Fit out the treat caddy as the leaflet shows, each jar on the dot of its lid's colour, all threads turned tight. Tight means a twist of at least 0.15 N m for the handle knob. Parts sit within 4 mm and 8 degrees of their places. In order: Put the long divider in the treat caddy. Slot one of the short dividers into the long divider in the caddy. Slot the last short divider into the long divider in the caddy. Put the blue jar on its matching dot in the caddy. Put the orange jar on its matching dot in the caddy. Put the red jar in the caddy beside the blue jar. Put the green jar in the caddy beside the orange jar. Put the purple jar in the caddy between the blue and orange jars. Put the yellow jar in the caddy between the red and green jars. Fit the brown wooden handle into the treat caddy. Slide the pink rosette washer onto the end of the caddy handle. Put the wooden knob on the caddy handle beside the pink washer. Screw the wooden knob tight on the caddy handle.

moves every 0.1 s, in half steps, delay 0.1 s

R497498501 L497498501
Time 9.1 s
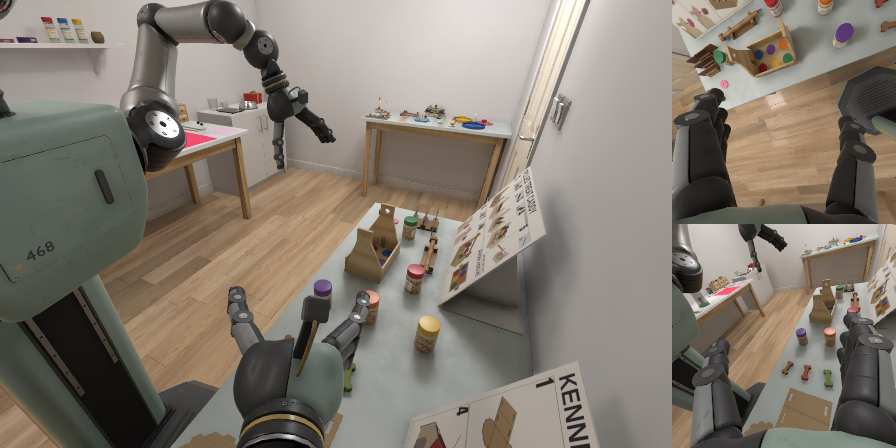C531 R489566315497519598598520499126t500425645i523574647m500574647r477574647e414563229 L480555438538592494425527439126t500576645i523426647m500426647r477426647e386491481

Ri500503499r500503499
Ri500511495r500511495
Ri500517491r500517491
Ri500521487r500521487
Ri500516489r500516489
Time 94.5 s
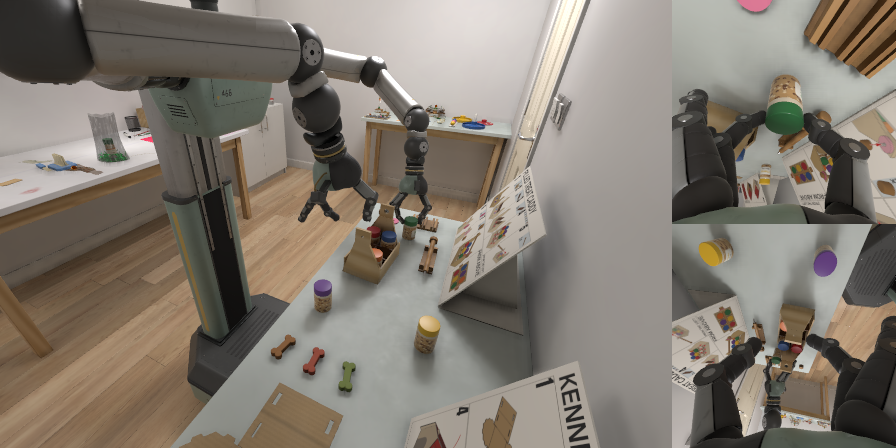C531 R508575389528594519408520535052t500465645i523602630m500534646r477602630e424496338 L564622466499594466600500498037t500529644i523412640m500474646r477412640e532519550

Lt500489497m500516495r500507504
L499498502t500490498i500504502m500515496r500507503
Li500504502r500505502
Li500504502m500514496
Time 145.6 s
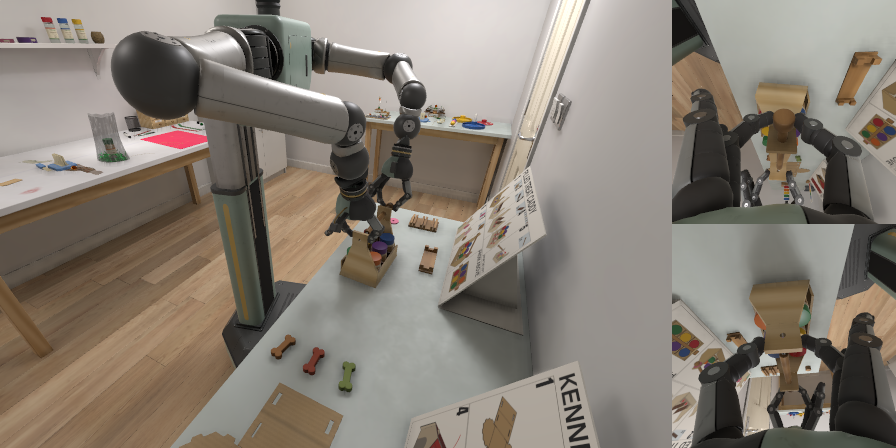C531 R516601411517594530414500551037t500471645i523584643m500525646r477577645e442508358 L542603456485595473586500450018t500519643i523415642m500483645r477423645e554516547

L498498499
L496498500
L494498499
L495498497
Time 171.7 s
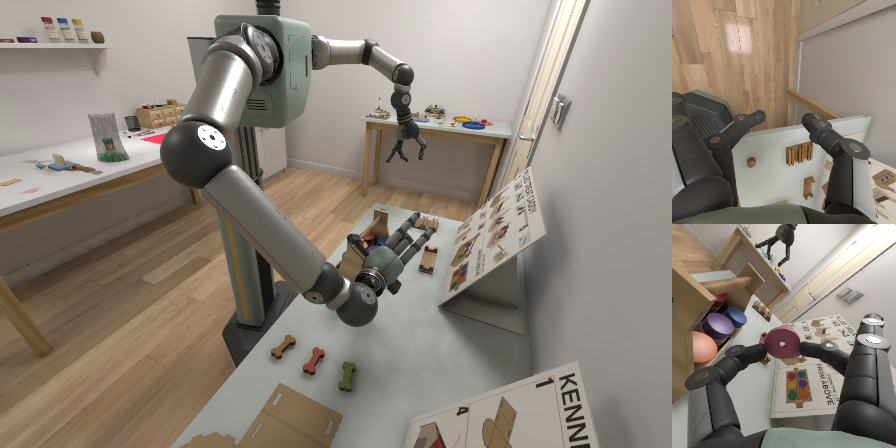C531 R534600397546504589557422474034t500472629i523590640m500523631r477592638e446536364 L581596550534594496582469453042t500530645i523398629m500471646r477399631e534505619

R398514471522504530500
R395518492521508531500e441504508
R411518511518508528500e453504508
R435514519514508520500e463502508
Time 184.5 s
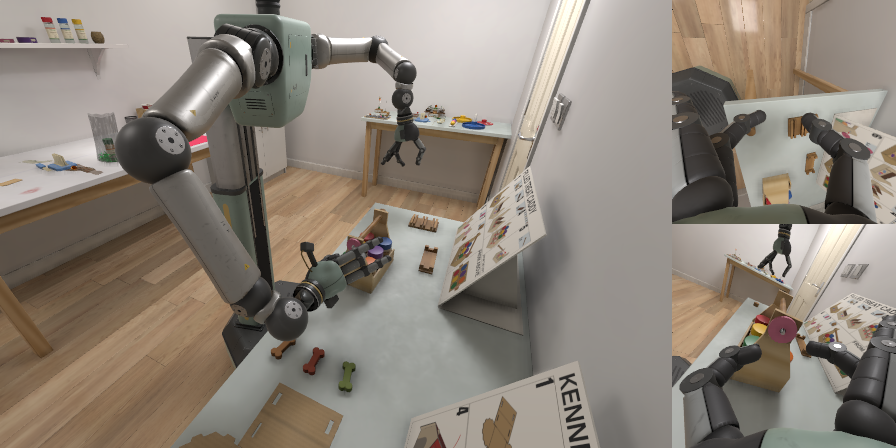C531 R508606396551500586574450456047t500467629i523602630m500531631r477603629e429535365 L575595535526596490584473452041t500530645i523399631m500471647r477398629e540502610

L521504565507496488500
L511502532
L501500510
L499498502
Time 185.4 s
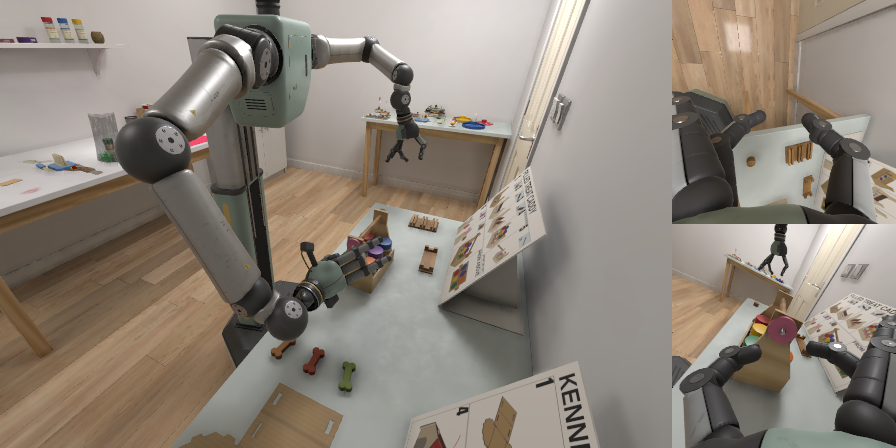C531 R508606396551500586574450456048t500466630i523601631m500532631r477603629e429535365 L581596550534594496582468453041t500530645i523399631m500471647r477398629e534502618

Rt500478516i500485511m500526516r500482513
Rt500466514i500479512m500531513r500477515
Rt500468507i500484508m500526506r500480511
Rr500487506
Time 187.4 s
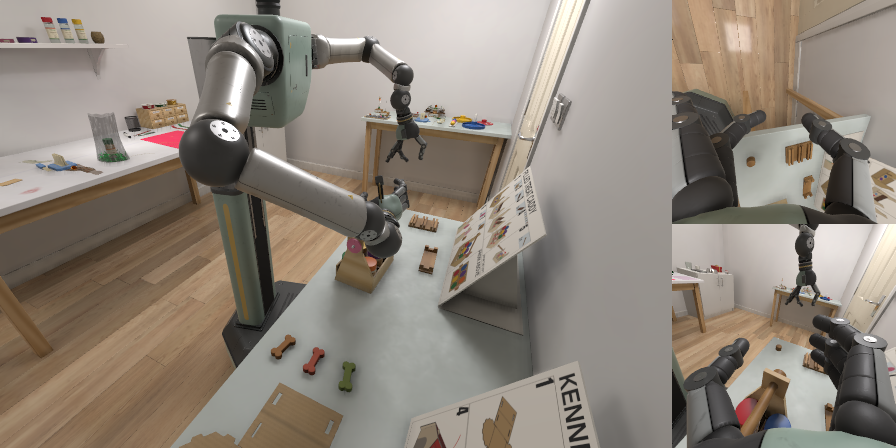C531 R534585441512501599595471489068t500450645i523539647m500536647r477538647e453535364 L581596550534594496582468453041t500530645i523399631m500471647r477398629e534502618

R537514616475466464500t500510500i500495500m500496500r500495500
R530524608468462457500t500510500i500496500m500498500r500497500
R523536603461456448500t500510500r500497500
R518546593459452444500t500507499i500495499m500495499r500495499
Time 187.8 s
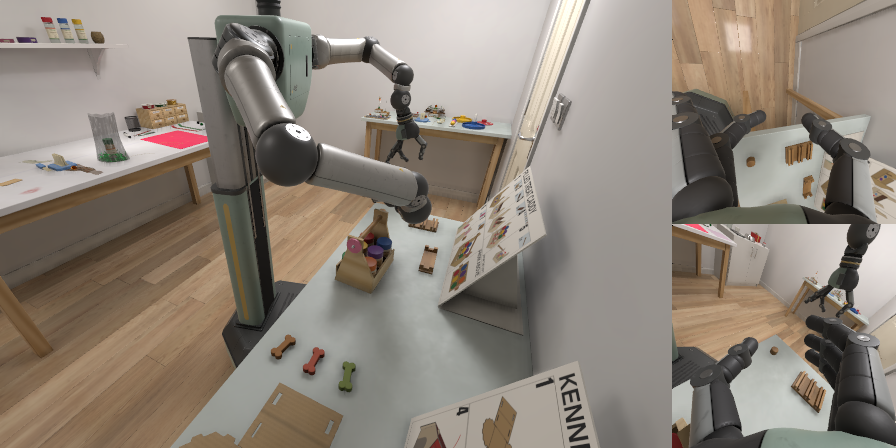C531 R541590466488521597581446522053t500461645i523532647m500531647r477532647e478537371 L581596550534594496582468453041t500530645i523399631m500471647r477398629e534503618

R513548583459448444500t500501500i500499500m500499500r500499500
R511548570459448449500t500502500
R508546564459448449500t500502500m500502500e606446588
R506544562459446449500e597444599
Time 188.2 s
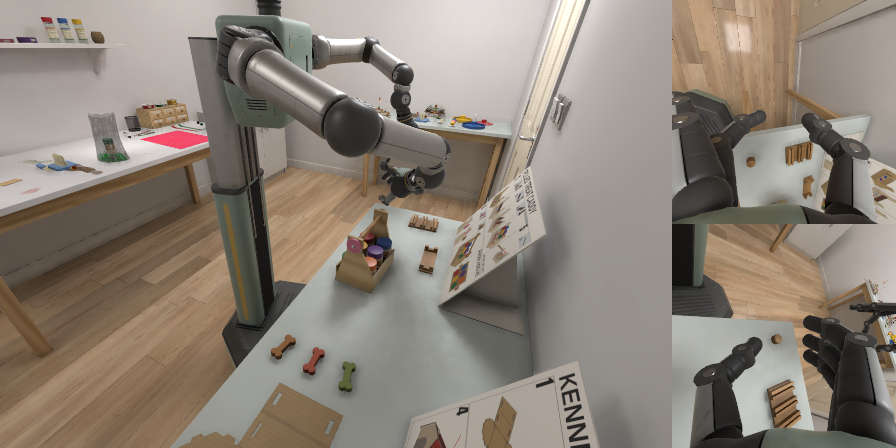C531 R544602483469557576538434565047t500465645i523530647m500530647r477531647e505530386 L581596550534594496582468453041t500530645i523399631m500471647r477398629e534503618

R504544559458444451500e588446610
R503542556459444452500
R504540554459444452500
R503540553459442452500
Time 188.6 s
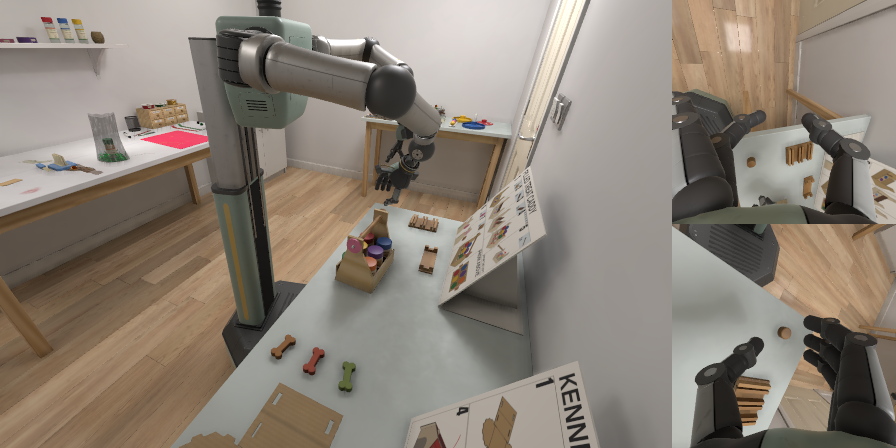C531 R546613496471587539482455587046t500467645i523531647m500531646r477531647e524518409 L581596550534594496582468453041t500530645i523399631m500471647r477398629e534503619

R501542552461442453500
R499538544467448459500
R499526532473460467500
R499514521484476481500
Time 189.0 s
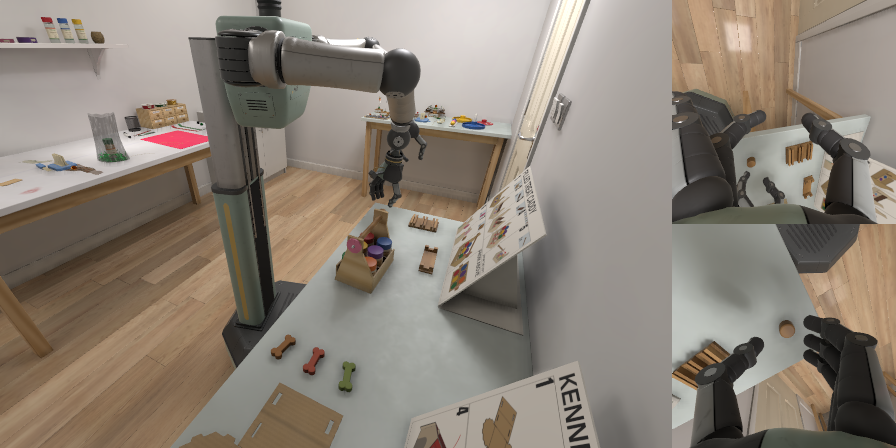C531 R547622506493600505438492578046t500467645i523531647m500531646r477531647e532512438 L581596551534594496582468453041t500530645i523399631m500471647r477398629e534503618

R498506508494490491500
hold
hold
hold
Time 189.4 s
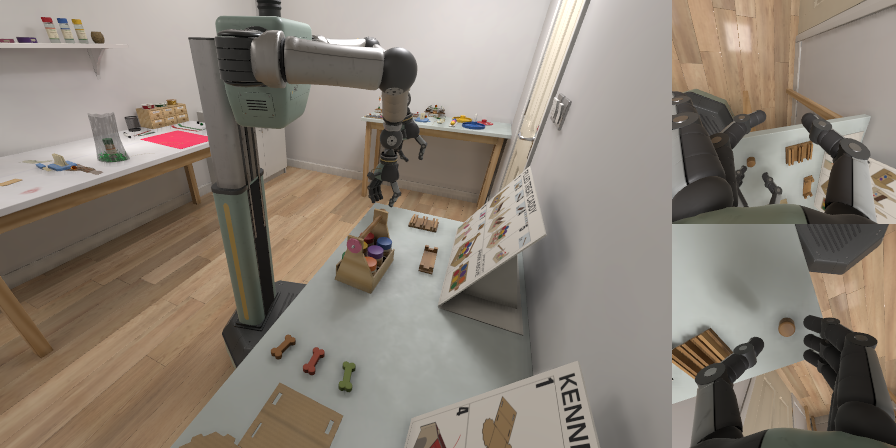C531 R548624507500600500432500573046t500467645i523531647m500531646r477531647e533511447 L581596550534594496582468453041t500530645i523399631m500471647r477398629e534503618

hold
hold
hold
hold
hold
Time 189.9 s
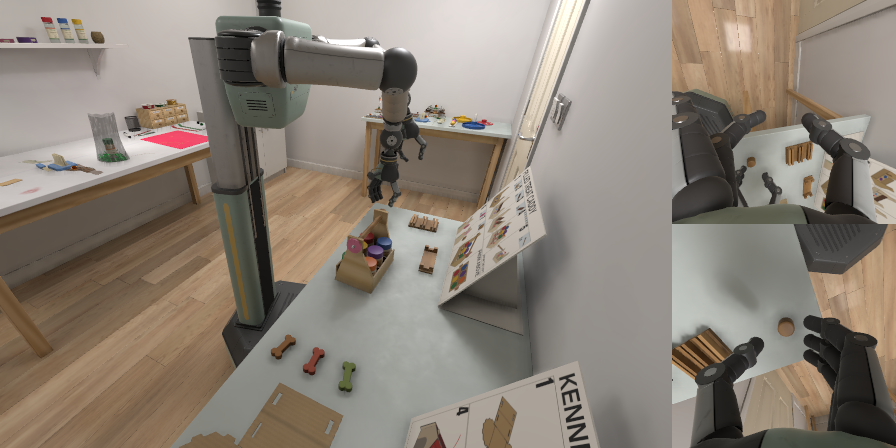C531 R547624507499600500432500573046t500467645i523531647m500531646r477531647e533511447 L581596550534594496582468453041t500530645i523399631m500471647r477398629e534503618

hold
R498498496
R497498493
hold
hold
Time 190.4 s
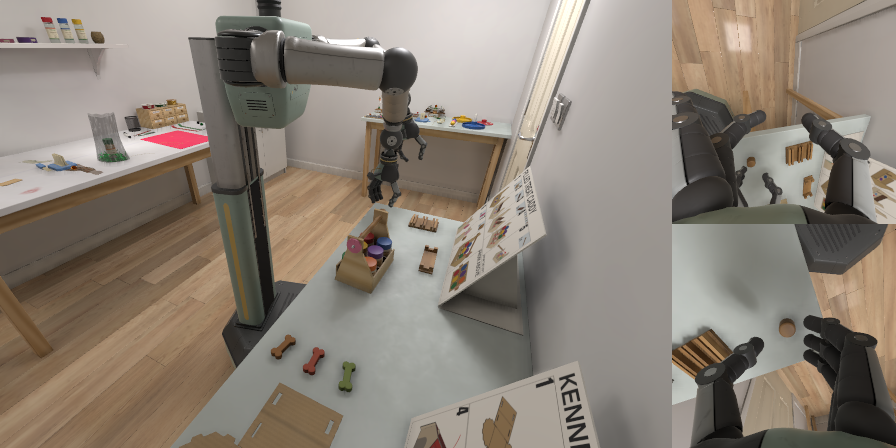C531 R547624507499600500432500573046t500467645i523531647m500531646r477531647e533511446 L581596550534594496582468453041t500530645i523399631m500471647r477398629e534503618

hold
R498516503t500503500i500496500m500497500r500496500
R497534505t500507500i500493500m500493500r500493500
R498540503501500498500t500510500i500490500m500490500r500490500 L498498499
R497536501t500511500i500489500m500489500r500489500
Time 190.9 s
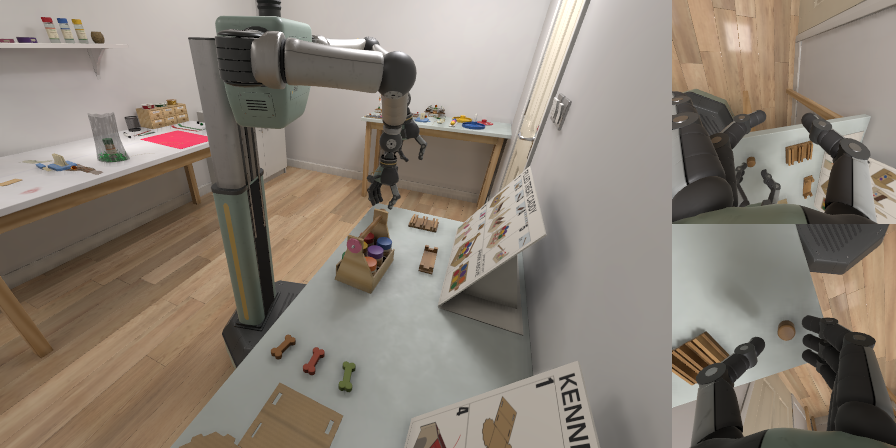C531 R547628507499600500432500573042t500469645i523528647m500528646r477528647e533514448 L581596550534594496582468453041t500530645i523399631m500471647r477398629e534503618

R498528499t500512500i500494500m500489500r500490500e495530504
R498520499t500505500i500494500m500495500r500495500e495532501
R497512498t500500501i500498500m500499500r500499500
Rt500510496i500494498m500493498r500495498
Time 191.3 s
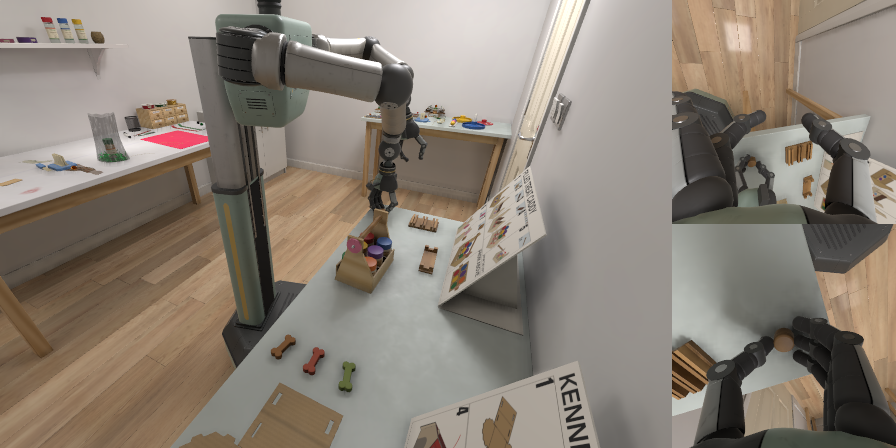C531 R548634508500600500432500573022t500479645i523518647m500519647r477517647e532520448 L581596550534594496582468453041t500530645i523399631m500471647r477398629e534502618

Rt500522490i500489495m500487495r500489495
Rt500527486i500486494m500483493r500486494
Rt500518491i500493497m500485494r500493497
R498498499t500509497i500500501m500481494r500499501
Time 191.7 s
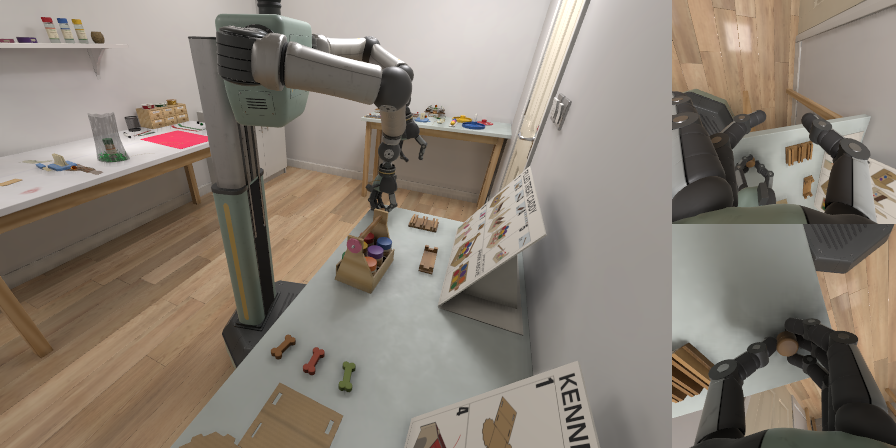C531 R547635508500600500432500573019t500486643i523508643m500522647r477508643e531521448 L581596550534594496582468453041t500530645i523399631m500471647r477398629e534502618

Rt500503500i500505503r500505503
Rt500505499i500503502m500478493r500503502
Rt500509496i500501500r500501500
Rt500505498i500502501m500486496r500502501
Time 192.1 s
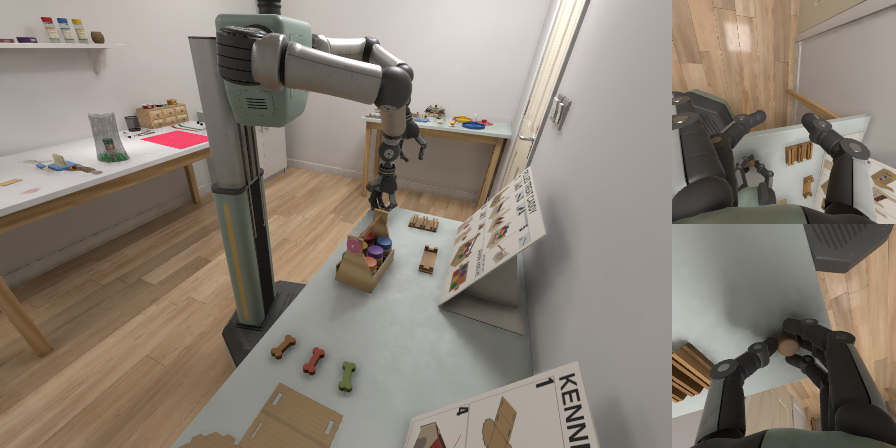C531 R547635508500600500432500573020t500484644i523508644m500522647r477508644e531521448 L581596550534594496582468453041t500530645i523399631m500471647r477398629e534502618

Rt500503499i500503501m500488496r500503501
hold
Lt500501500m500499500
R498488499t500506498m500489497
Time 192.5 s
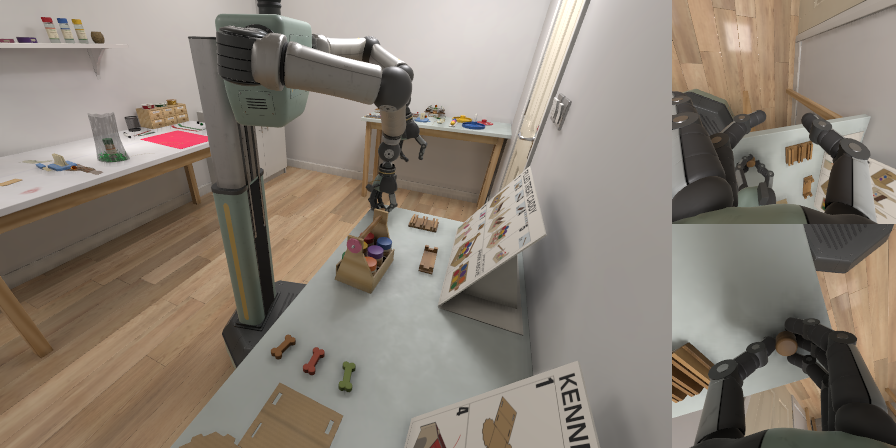C531 R547635508500600500432500573021t500482644i523511645m500520647r477510645e531521448 L581596550534594496582468453041t500530645i523399631m500471647r477398629e534502618

R497478498498500499500m500489497
R489470498499500495500 Lt500501500
R478468501498502492500
R468472499498504487500
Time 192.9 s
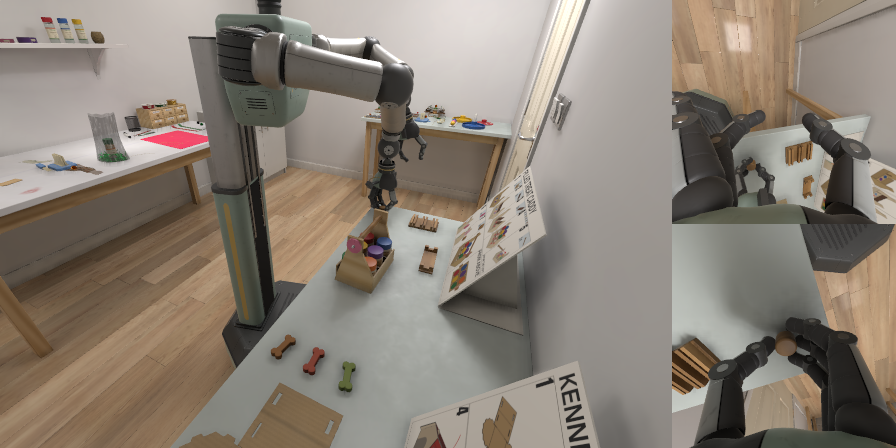C531 R547631508502600500432501573021t500482644i523511645m500520647r477511645e532519447 L581596550534594496582468453043t500531645i523399631m500470647r477398629e534502618

R458478500499504483500
R456480499499504483500
R459478498501506487500
R460476497502504489500
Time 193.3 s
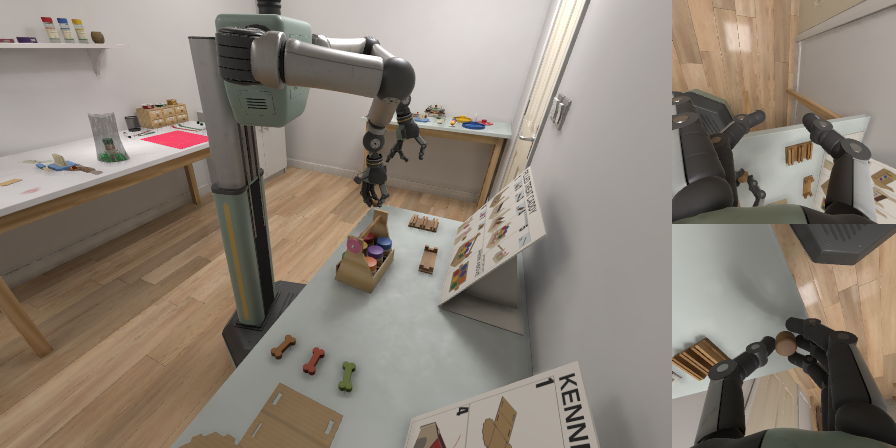C531 R539626508513599498435510575021t500482644i523511645m500520647r477511645e532516447 L581596550534594496582468453043t500531645i523399631m500470647r477398629e534502618

R463472496502504492500
R465468495e502480501
R467468496501502498500
R469466497
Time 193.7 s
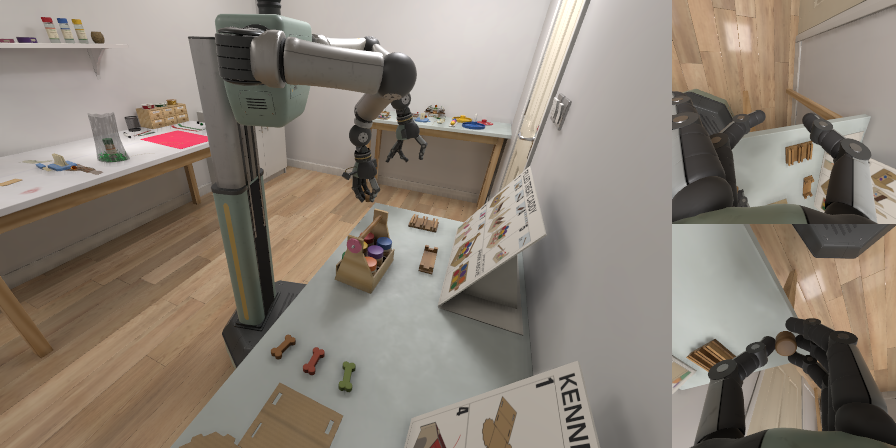C531 R531620507519598499438512577021t500482644i523511645m500520647r477511645e533513446 L581596550534594496582468453043t500531645i523399631m500470647r477398629e534502618

R472464499499502502500
R473462498500502504500
R475462499499502506500e501462505 Le501502498
R476460497499502506500e499446513
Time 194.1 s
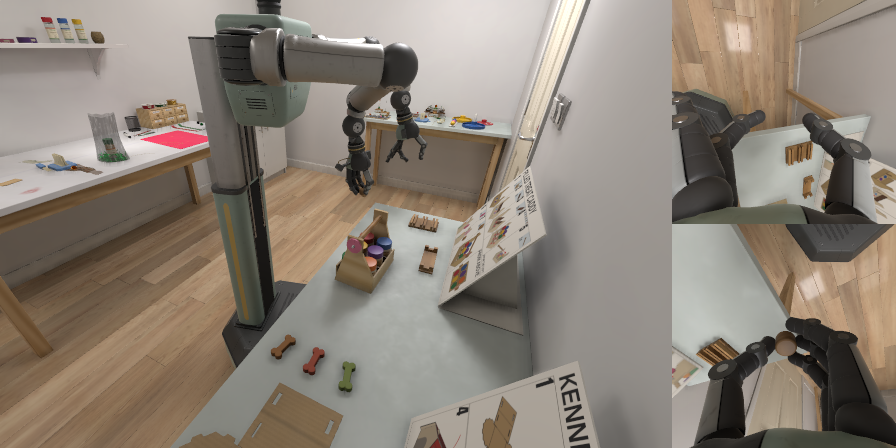C531 R525612507518598499439512578021t500482644i523511645m500520647r477511645e533509446 L581596550534594496582468453043t500531645i523399631m500470647r477398629e534502618

R475458499499500509500e498452503 L496498495
R472450497500500512500e499474483 L487496471498502503500
R470438496502500515500e500484462 L477496441495504509500
R467424489510500522500t500507498i500499500m500488496r500499500 L465498411492504514500
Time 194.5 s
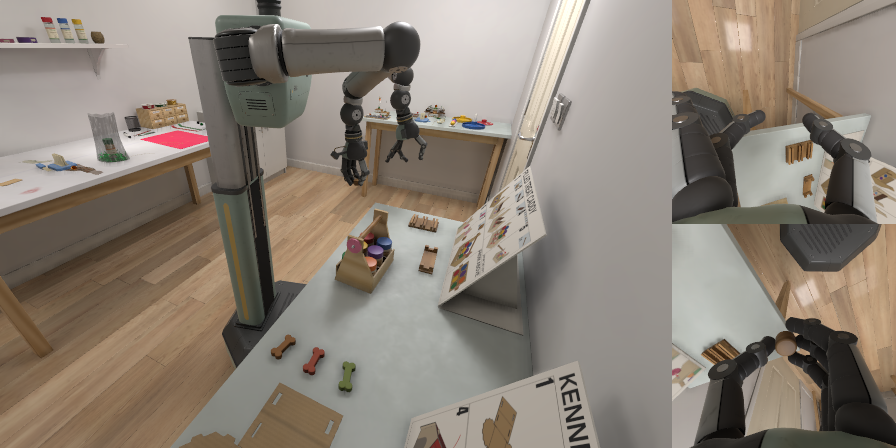C531 R520603507511599499439508578021t500482644i523511645m500520647r477511645e533499446 L580596548533594495582469453043t500531645i523399631m500470647r477398629e535502617

R463412484519498526500t500509497i500498500m500487496r500498500 L457496390490506517500
R462410477534496528500t500512496i500497499m500486495r500497499 L456496388492506516500e547494423
R464410471548496529500t500514495i500496499m500484495r500497499 L456498396492504516500
R470424465554496526500r500497499 L459496402493504515500
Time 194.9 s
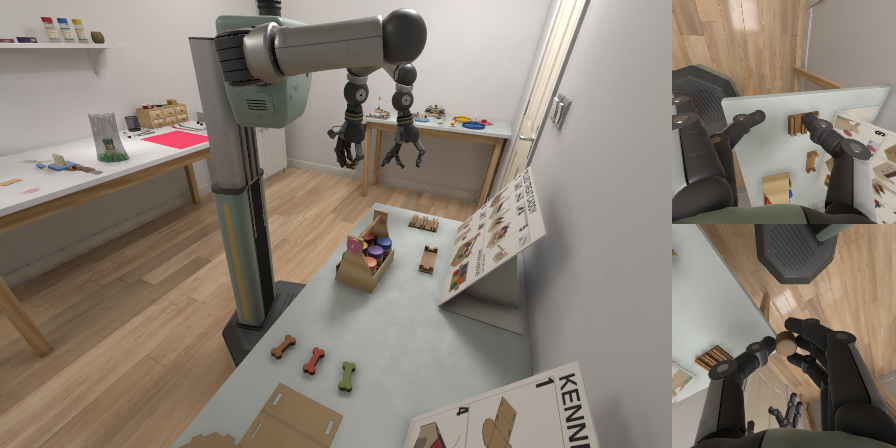C531 R512585504493599514438485577020t500482644i523510645m500520647r477509645e530495425 L572596527521597488584475451043t500531645i523399631m500470647r477398629e544502603

R475442464557498521500t500514495i500497499m500482494r500497499 L460496408494504513500
R482456463560500518500t500511496i500499500m500483495r500498500 L464496413494502513500
R489466460563502515500t500510497m500485495r500499500 L462496413494502513500
R495474455566504515500t500508498i500502501m500486496r500501501 L461496410497502512500
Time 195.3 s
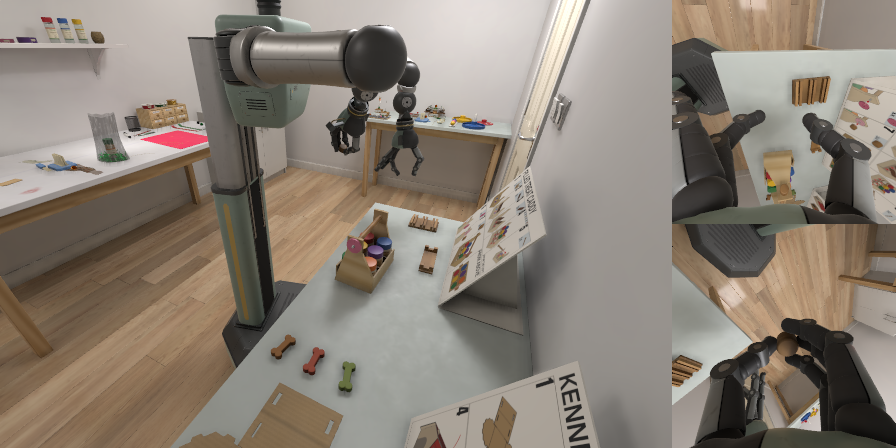C531 R507571497478582552442445561020t500484644i523506644m500521648r477507644e510505387 L563595506510598483585482450043t500531645i523399631m500470647r477398629e551503588

R498482445571506511500t500506498r500502501e337556403 L458496404497502512500e518504413
R500488434576512502500t500505498i500503501m500487496r500503501 L455496397496502514500e514504408
R501496418575518492500t500503499i500504501m500489497r500504501 L453496394496500514500
R497504402571524480500t500502499m500490497 L450496390495500511500
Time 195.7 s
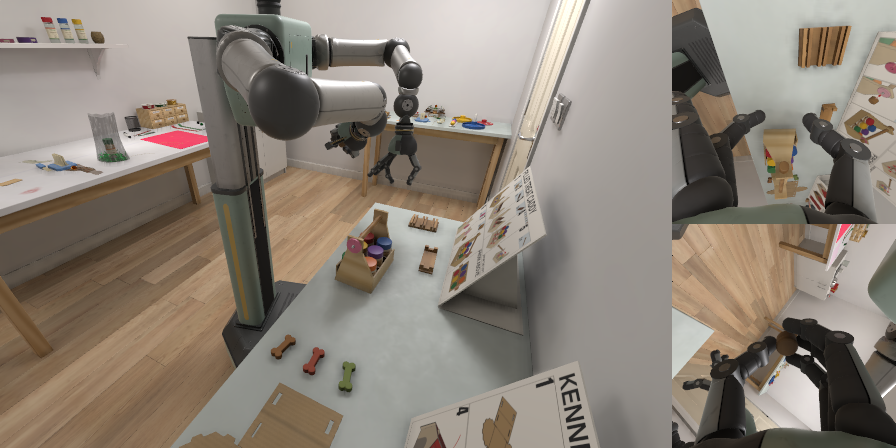C531 R507565486477542588448418526021t500483645i523508645m500521648r477508645e474517364 L554595484500598481586490449043t500531645i523399631m500470647r477398629e555504569

R493512388561528469500 L450494387495500511500
R490522386542528462500t500505498m500488496 L449494389497500512500
R491530389526526457500t500508497i500499499m500487496r500499499 L455494402496500510500
R493536388512522453500t500511496i500497499m500487496r500497499 L466496425497498505500
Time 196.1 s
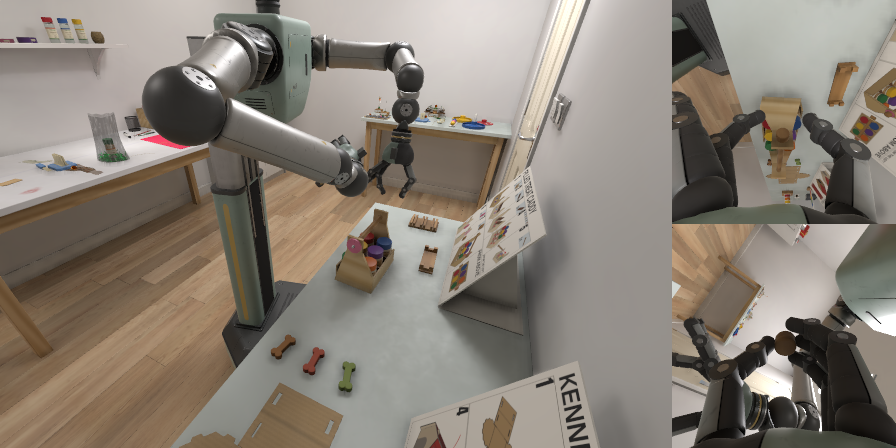C531 R506567459502500600430428502021t500481645i523511645m500520647r477511645e442516359 L541594456490597479586498449043t500531645i523399631m500470647r477398629e553508541

R493542388501518452500 L479496454498498503500
R495544389498514450500t500512496m500486496 L489498484
R493544393496508449500t500511496m500486495 L497498501
R494548391495506447500t500509497
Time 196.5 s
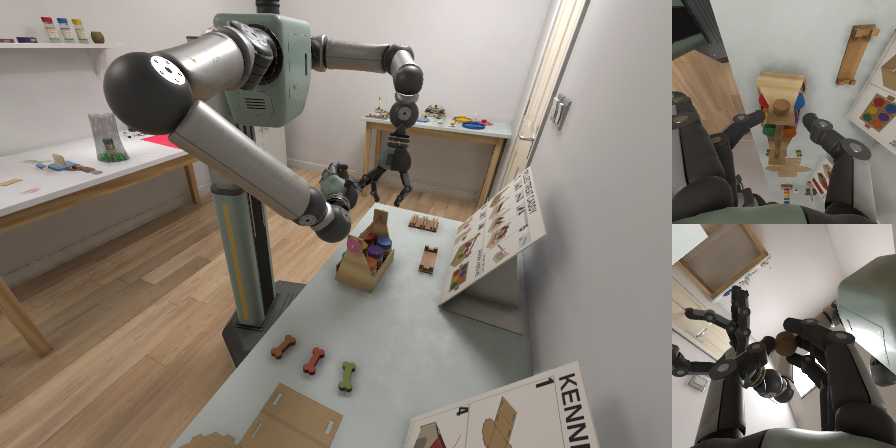C531 R505575436513495599411455509020t500482645i523508644m500520647r477508645e437514359 L537593447488597478587500450043t500531645i523399631m500470647r477398629e551509535

R495544401494506449500t500508497i500501500m500488496
R494536421494504456500t500507497r500501500
R496530437492504463500t500506498
R495526443493504465500m500486495
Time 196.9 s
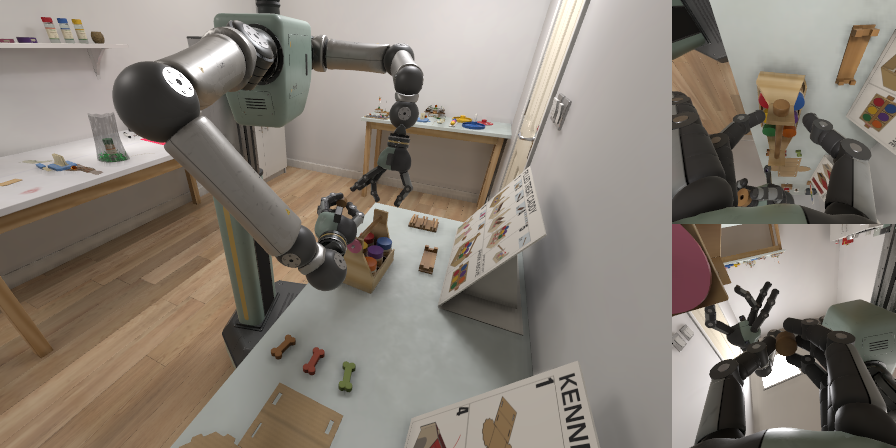C531 R504585414515494599401491514020t500482645i523509644m500520648r477508644e439517359 L538593447488597478587500450043t500531645i523399631m500470647r477398629e551509535

R494528449490508466500t500504499i500502501m500487496r500502501
R493530454487512464500t500503499i500503501m500490497r500503501
R497530456485516463500t500505499i500502501m500489497r500502501
R500534465486520466500t500507498
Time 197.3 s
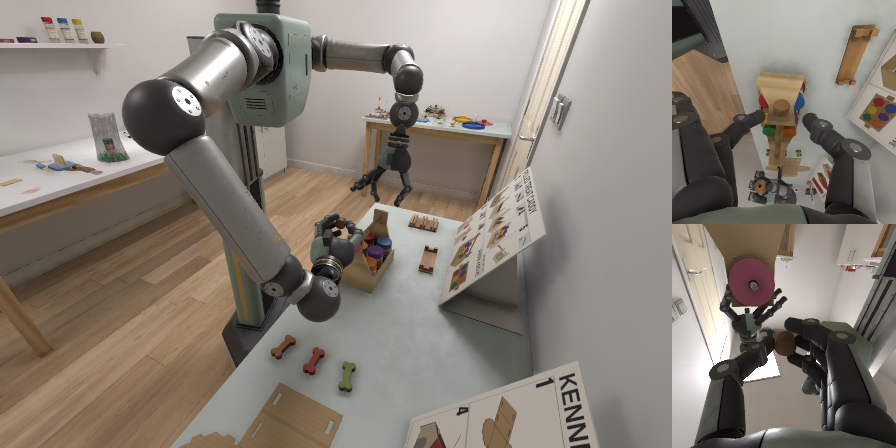C531 R503592400521498598405523520021t500481645i523511645m500520647r477511645e438523361 L538593447488597478587500450043t500531645i523399631m500470647r477398629e551509535

R502540473487524468500t500508497i500499500r500499500
R505542477487528468500t500510496m500489496r500498499
R506540483488530469500i500498499m500488496
R505536489491532473500
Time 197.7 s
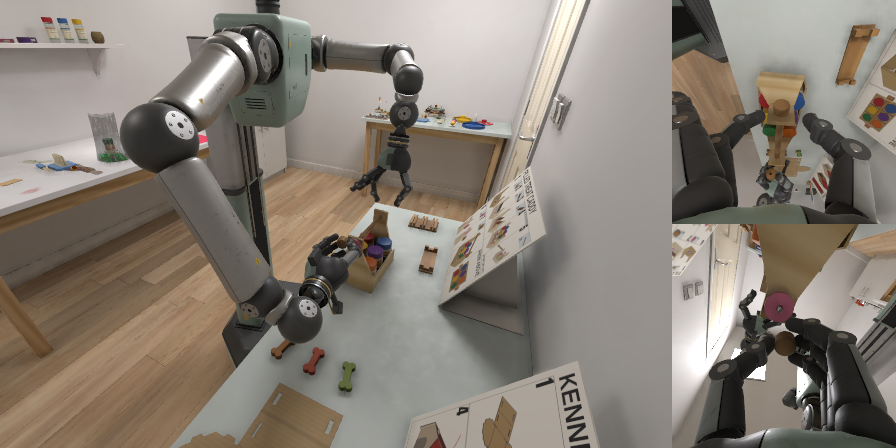C531 R505601393538501592419548533020t500482645i523510645m500520647r477510645e432533364 L538593447488597478587500450043t500531645i523399631m500470647r477398629e551509535

R503522495493522484500i500498500m500487496r500499500
Ri500499500
R499500502500502500500t500505499i500501501m500488497r500501501
Rt500503499i500503501m500490497r500502501
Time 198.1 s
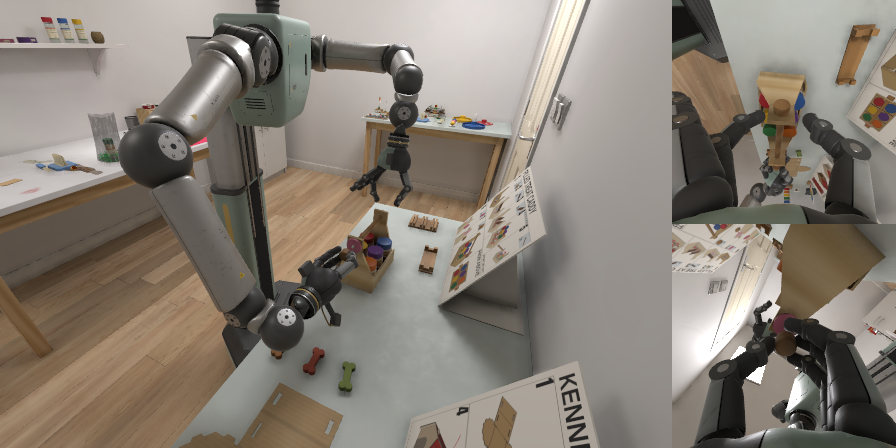C531 R506605391550500587429558541020t500482645i523509645m500520647r477509645e430537366 L537593447488597478587500450043t500531645i523399631m500470647r477398629e551509535

R498498503
Rm500491497r500502500 L496498502
hold
hold
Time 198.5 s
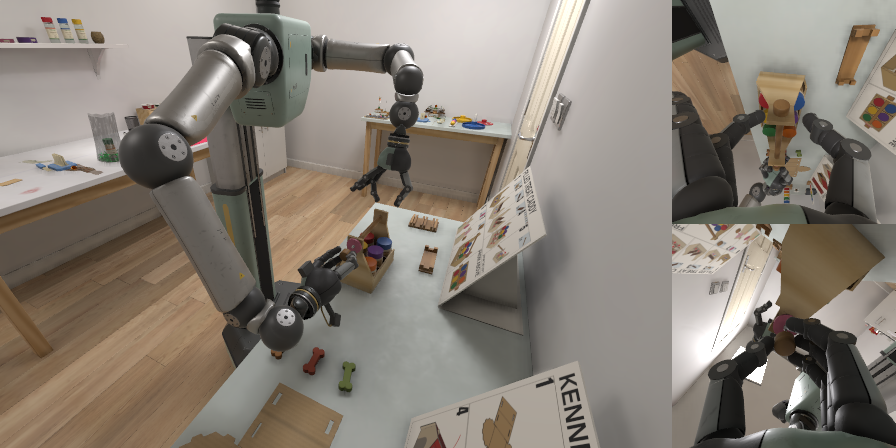C531 R506605392550500587429557541021t500480645i523511646m500519647r477511646e429537366 L538593447488597478587500450043t500531645i523399631m500470647r477398629e551509535

Rt500506498
Rm500491497
Rr500499500
Ri500499500
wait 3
R499496506
hold
hold
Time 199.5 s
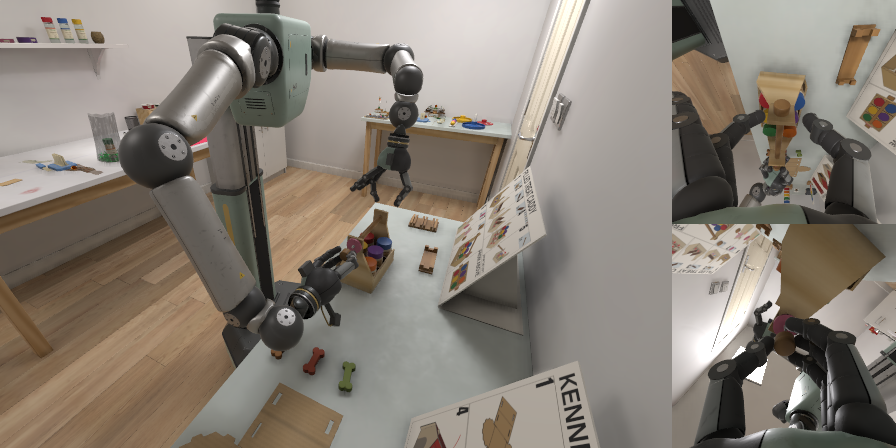C531 R506605392550500587429557541021t500480645i523511646m500519647r477511645e429537366 L537593447488597478587500450043t500531645i523399631m500470647r477398629e551509535

R498498503 L497500501i500498498
L493512496t500496500m500504500
Ri500501500r500501500 L486526492499502502500t500493500m500507500
L486534492t500490500m500510500
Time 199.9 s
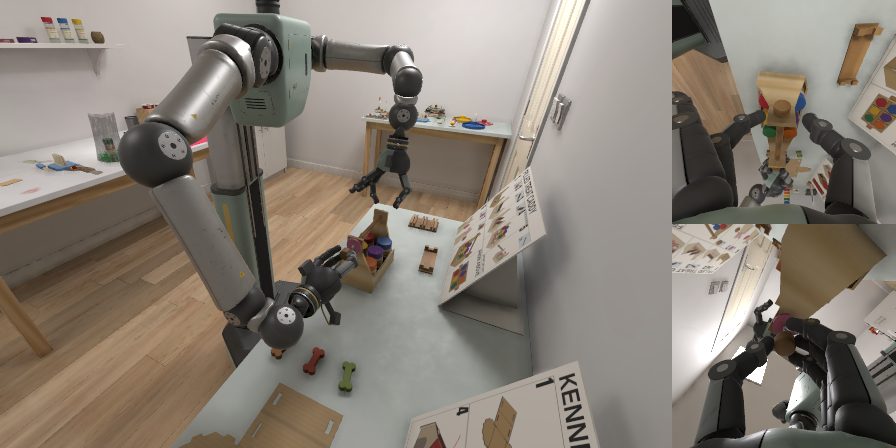C531 R506605392550500587429557541021t500480645i523511646m500519647r477511645e429536366 L537595446487597478587500450040t500530645i523400631m500472647r477398629e551509535

L491532492t500489500m500511500
L493526496t500496499i500498498m500506498r500500501
L495518497t500486495i500501500m500521491r500503503
Rr500499500 L496510500t500495499i500498498m500507498r500500501
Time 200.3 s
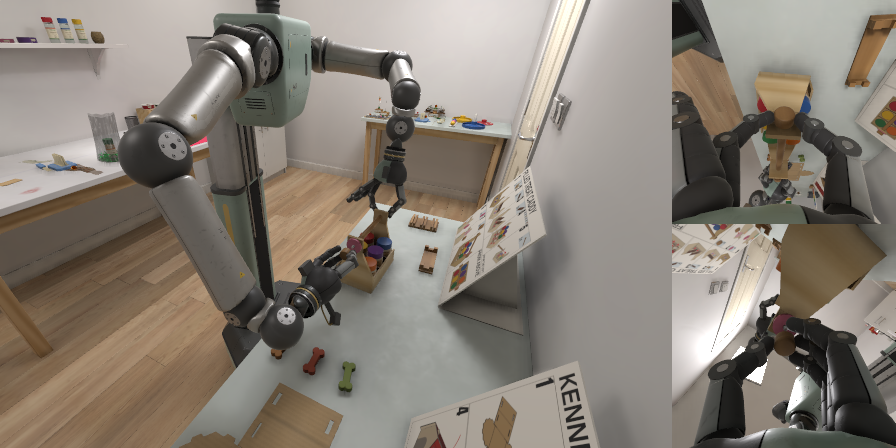C531 R506605392550500587429557541021t500480645i523512646m500519647r477512645e430536366 L535602444487597478586500449020t500521644i523401632m500483645r477398630e550514532

Lt500484494i500499499m500523491r500504503
Ri500499500 Lt500473488i500501501m500537480r500505504
L496504502500502500500t500469484i500504503m500542473r500507506
Li500506504m500542474r500505504
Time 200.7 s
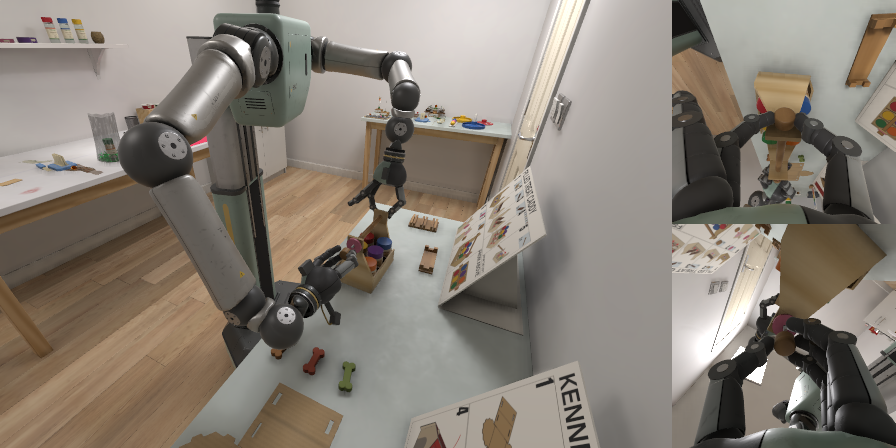C531 R506605392550500587429557541021t500480645i523511646m500519647r477511645e430537366 L535602444487597477586500449018t500520644i523403634m500483645r477405636e550514532

Li500506504r500504502
Lt500471485i500507504r500503502
Li500507504r500503502
Li500507504r500506503
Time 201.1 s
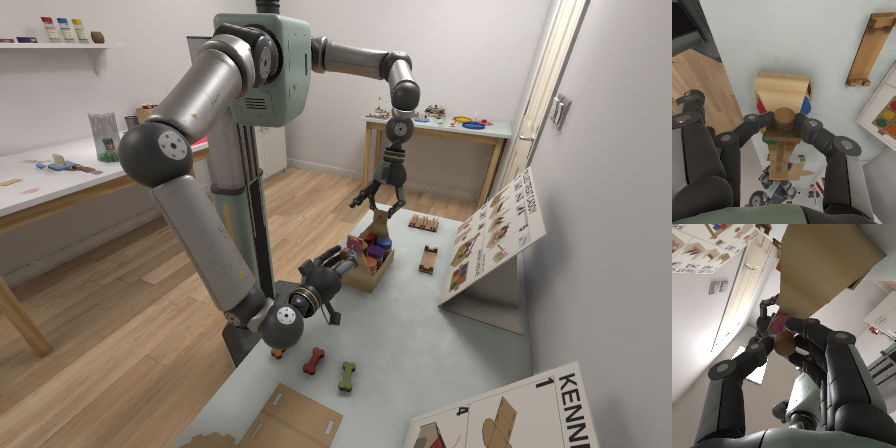C531 R506605392550500587429557541021t500480645i523511646m500519647r477511645e430537366 L535602444487597477586500449018t500519644i523411640m500483645r477410639e550514532

Li500507504r500504503
Li500506503r500504502
Ri500501500r500501500
R501498503 Li500504501r500501500
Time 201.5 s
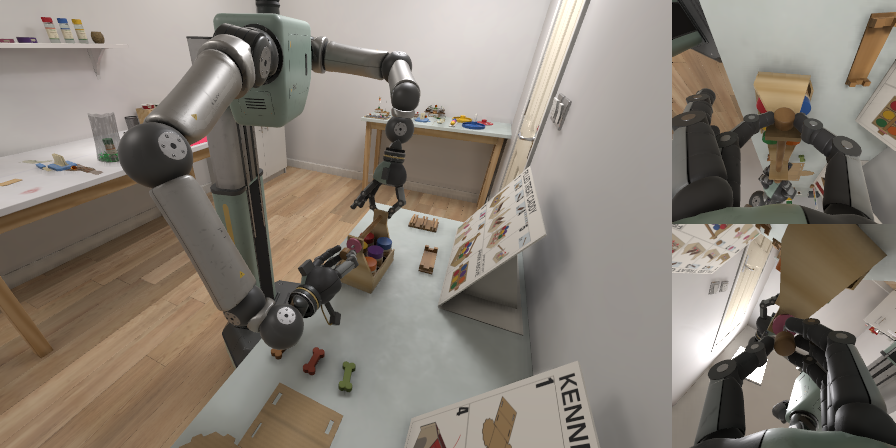C531 R506605392550500587429557541021t500480645i523511646m500519647r477511645e430537366 L535602444487597477586500449018t500519644i523419644m500483645r477415642e550514532

R503498507t500505499 Li500503501r500502501
R504500512498498499500 Lr500503502
R507500516
R508500514
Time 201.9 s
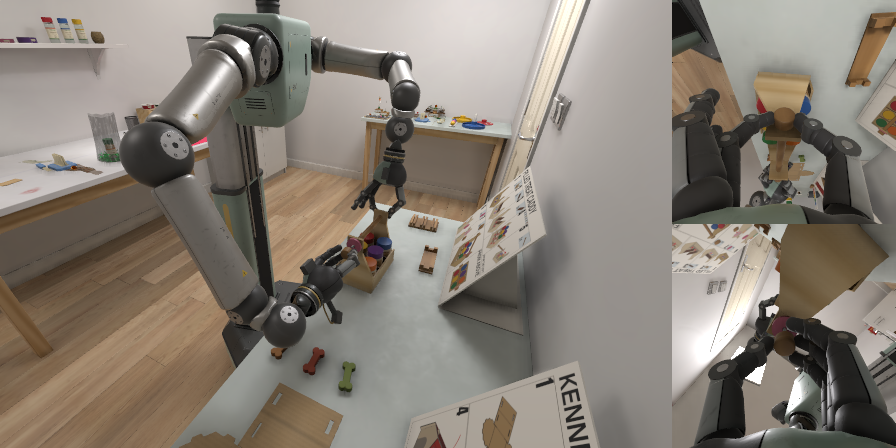C531 R507606394549500587429558540021t500480645i523512646m500519647r477512645e430536365 L535602444487597477586500449018t500519644i523422645m500483645r477417643e550514532

R506500513 Lr500500499
R503498511
R502498508 Lr500500499
R501498505 Lr500504501
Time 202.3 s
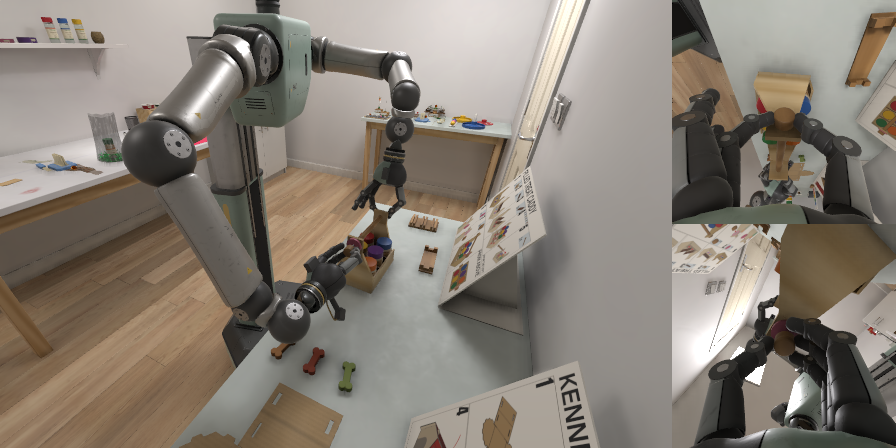C531 R508606396549500587429558540021t500480646i523512646m500519647r477512645e431536365 L535602444487597477586500449018t500519644i523422645m500483645r477419643e550514532

hold
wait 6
R498496503
R497496505
R497496505
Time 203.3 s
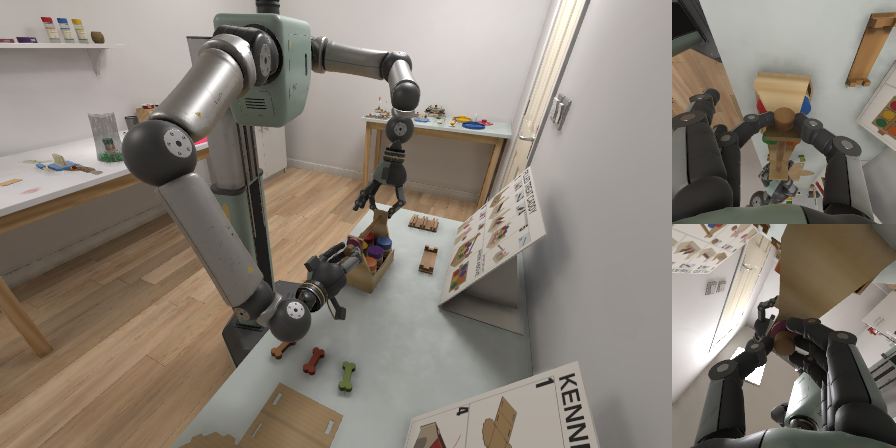C531 R509606396549500587429558540021t500480646i523512646m500519647r477512645e432535365 L535602444487597477586500449018t500519644i523422645m500483645r477423645e550514532

hold
R501496505
R504498509
R504498512
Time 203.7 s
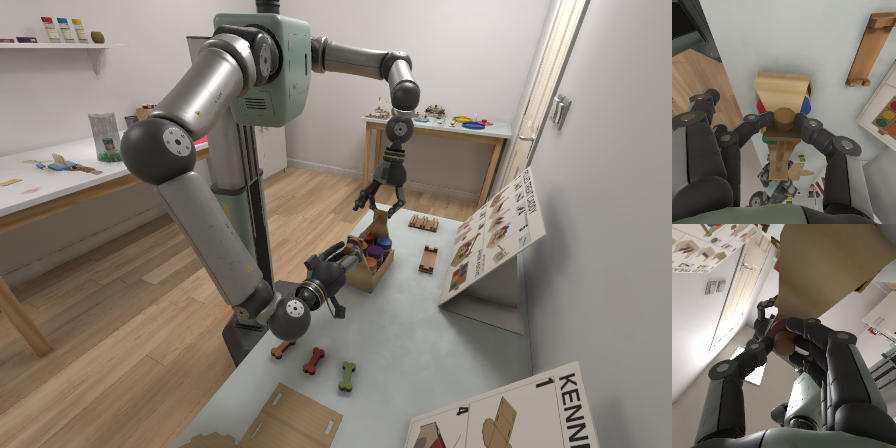C531 R509605397549500587429558540021t500480646i523512646m500519647r477512645e432535365 L535602444487597477586500449018t500519644i523422645m500483645r477423645e550514532

R503498511499500502500
R503498511
R504498512t500507498r500499500
R499498502t500506498 L499498502500500500500
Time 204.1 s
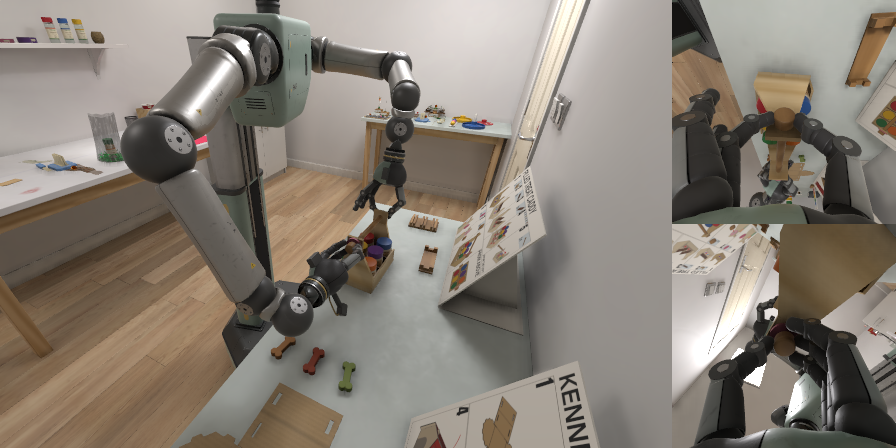C531 R510605399549501587428557540021t500480646i523512646m500519647r477512645e432534364 L535602444487597477586500449018t500519644i523422645m500483645r477423645e550514532

Rt500507498i500499500
hold
hold
hold
hold
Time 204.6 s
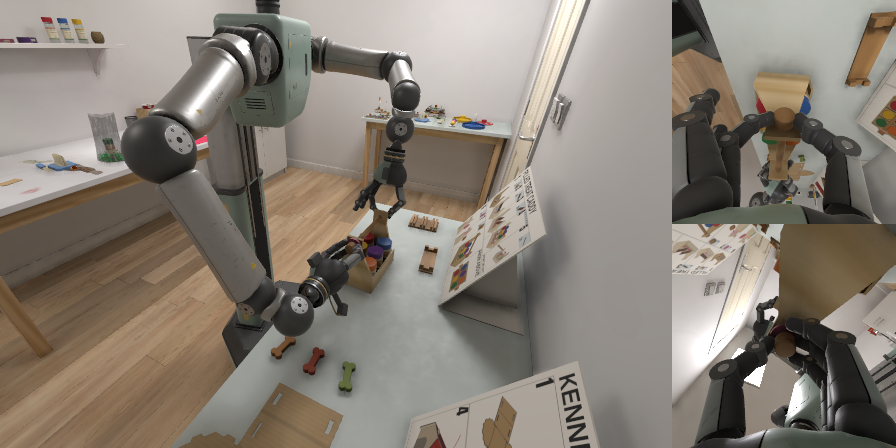C531 R510605399549501587428557540020t500481645i523511646m500519647r477511645e432534364 L535602444487597478586500449018t500519644i523422645m500483645r477423645e550514532

R498498503502500501500t500506498
R498498503509500512500
R498498503517500529500
R498500503534500559500m500490497
R496502502551500585500
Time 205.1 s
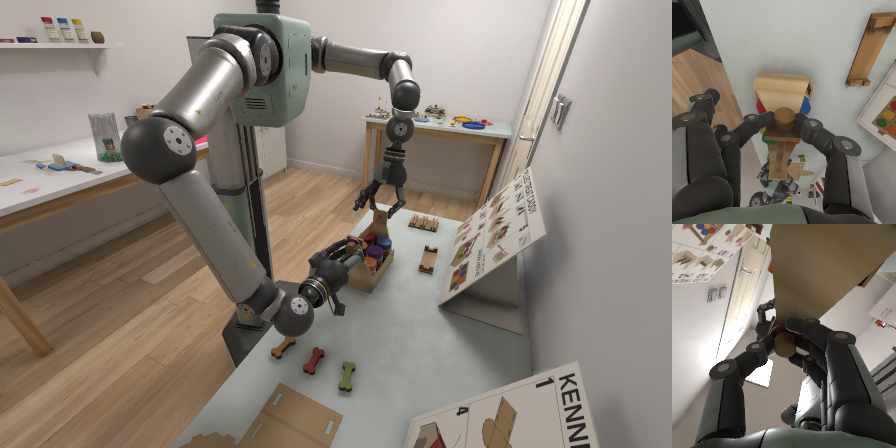C531 R510606399549500587420540545020t500481645i523511646m500519647r477511645e431534365 L535602444487597478586500449018t500519644i523422645m500483645r477423645e550514532

R496502502558500597500t500508497r500499500
R496502502557500598500t500510496i500498499m500489496
R495500504559500599500t500511496m500488496r500498499
R495500504560500598500t500512496i500497499m500487496r500497499
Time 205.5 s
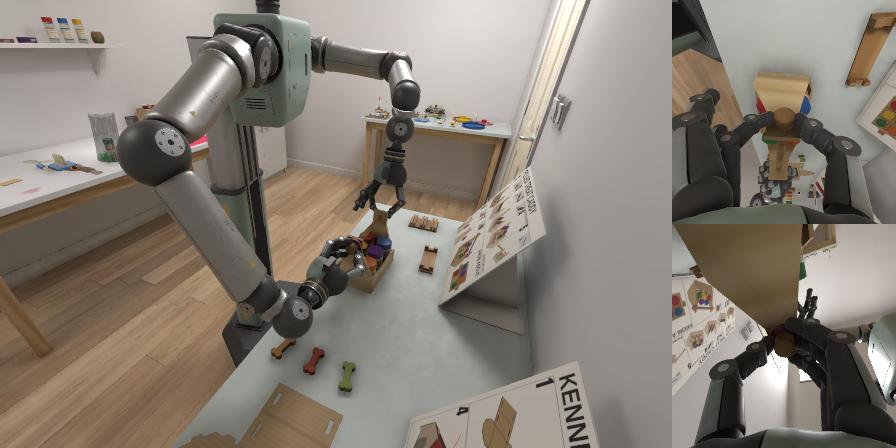C531 R509606399550498587418467547020t500481645i523510646m500519647r477510645e429536365 L535602444487597478586500449018t500519644i523422645m500483645r477423645e550514532

R495498504559500599500t500513495i500497499m500486496r500497499
R496498502557500598500t500514495m500485495r500496499
R496498502557500598500t500513495i500498499m500484494
R496498502559500599500t500511496i500499500m500486496r500498500
